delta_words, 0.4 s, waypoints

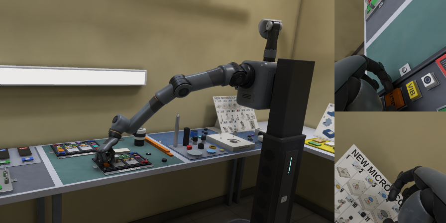R 592 264 2185, 0 100 0, -72 0 70, 16, tips 17 24 108, 26 69 109, 6 44 75, -13 40 67. L -255 570 1301, 19 97 -13, 70 -4 71, 11, tips 16 -27 108, 25 -63 109, 6 -45 64, -14 -43 57. Base. Camera 588, 2 21 98, 100 -8 0

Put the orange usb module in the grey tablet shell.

R right 1 away 1 tipaway 1 close 1t500500500i500500500m500500500r500500499 L right 0 ccw 1 open 4t500503500i500497500m500500500r500500500 B500500500
